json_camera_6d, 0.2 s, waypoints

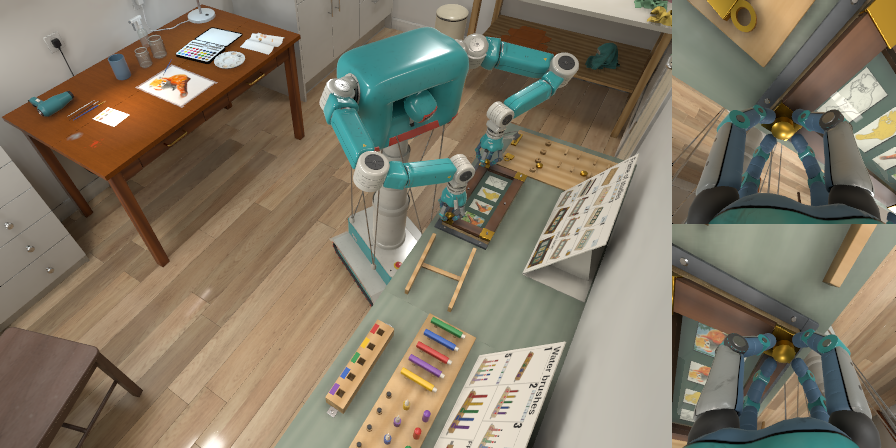R 393 -34 1564, 4 64 77, -63 -58 51, 30, tips 0 -21 123, 22 0 124, 0 22 123, -21 0 123. L 574 -242 1729, 3 64 77, 78 46 -42, 30, tips 0 21 123, 22 0 123, 0 -22 123, -22 0 124. Base. Camera 1246, -4 -64 -77
{"right": {"position": [0.393, -0.034, 1.564], "rotation": [-0.773, 0.505, -0.384, -0.634, -0.578, 0.515], "gripper": 0.030, "thumb": [0.000, -0.021, 0.123], "index": [0.022, 0.000, 0.124], "middle": [0.000, 0.022, 0.123], "ring": [-0.021, 0.000, 0.123]}, "left": {"position": [0.574, -0.242, 1.729], "rotation": [0.619, -0.617, 0.486, 0.785, 0.459, -0.417], "gripper": 0.030, "thumb": [0.000, 0.021, 0.123], "index": [0.022, 0.000, 0.123], "middle": [0.000, -0.022, 0.123], "ring": [-0.022, 0.000, 0.124]}, "base": [0.000, 0.000, 0.000]}

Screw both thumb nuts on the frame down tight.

{"right": {"position": [0.393, -0.034, 1.563], "rotation": [-0.361, 0.724, -0.588, -0.932, -0.254, 0.259], "gripper": 0.030, "thumb": [0.000, -0.021, 0.123], "index": [0.022, 0.000, 0.124], "middle": [0.000, 0.021, 0.123], "ring": [-0.021, 0.000, 0.123]}, "left": {"position": [0.574, -0.241, 1.728], "rotation": [0.161, -0.763, 0.626, 0.986, 0.098, -0.134], "gripper": 0.031, "thumb": [0.000, 0.022, 0.123], "index": [0.022, 0.000, 0.123], "middle": [0.000, -0.021, 0.123], "ring": [-0.022, 0.000, 0.124]}, "base": [0.000, 0.000, 0.000]}
